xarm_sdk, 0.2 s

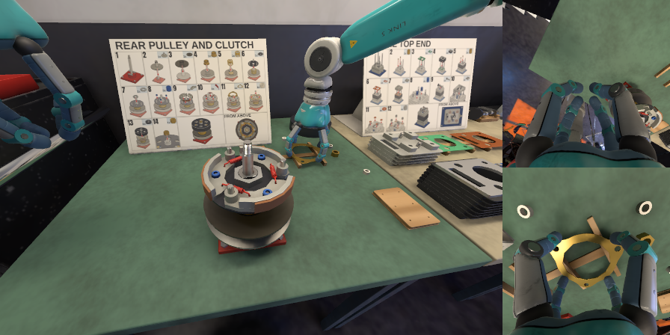R 537 -231 23, -1 -1 -100, -97 -26 1, 91, tips 0 -53 124, 51 0 123, 0 52 123, -52 0 123. L 371 181 188, -1 -1 -100, 99 -13 0, 18, tips 0 15 123, 15 0 123, 0 -16 124, -15 0 123. Base. Head -9 38. Camera 162 -14 271, 78 -13 -62, -16 -99 0
right.set_servo_cartesian([536.7, -230.9, 22.8, 179.5, -0.2, -75.2])
right.set_gripper_position(615)
right.move_thumb(0.0, -52.6, 123.8)
right.move_index(51.5, 0.0, 123.4)
right.move_middle(0.0, 52.1, 123.5)
right.move_ring(-52.1, 0.0, 123.3)
left.set_servo_cartesian([371.1, 180.9, 187.6, -179.7, 0.5, 82.3])
left.set_gripper_position(122)
left.move_thumb(0.0, 15.5, 123.3)
left.move_index(15.1, 0.0, 123.0)
left.move_middle(0.0, -16.0, 123.7)
left.move_ring(-15.4, 0.0, 122.7)
base.move(0.0, 0.0, 0.0)
head.move(-9.3, 38.0)

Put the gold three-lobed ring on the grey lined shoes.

right.set_servo_cartesian([536.4, -230.7, 16.3, 179.5, -0.3, -75.2])
right.set_gripper_position(612)
right.move_thumb(0.0, -52.8, 123.8)
right.move_index(51.6, 0.0, 123.4)
right.move_middle(0.0, 52.0, 123.6)
right.move_ring(-51.8, 0.0, 123.5)
left.set_servo_cartesian([371.0, 180.9, 187.7, -179.8, 0.5, 82.3])
left.set_gripper_position(121)
left.move_thumb(0.0, 14.8, 123.3)
left.move_index(14.8, 0.0, 123.8)
left.move_middle(0.0, -16.1, 123.7)
left.move_ring(-15.8, 0.0, 122.4)
